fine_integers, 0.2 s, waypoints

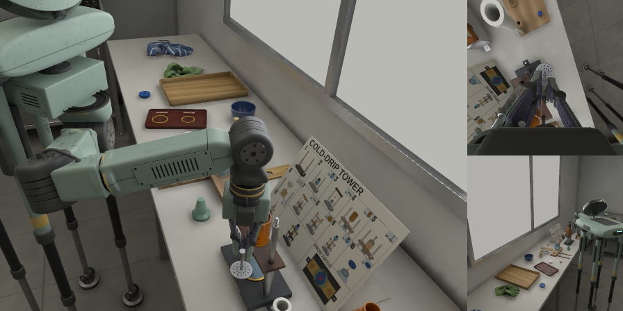R 740 -154 211, 1 -4 -100, -94 -34 0, 11. Base. Camera 903 -628 785, -31 76 -57, 92 40 4
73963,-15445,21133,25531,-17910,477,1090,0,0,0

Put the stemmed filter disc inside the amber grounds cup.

74013,-12850,26033,24370,-19245,661,782,-26,-6,3
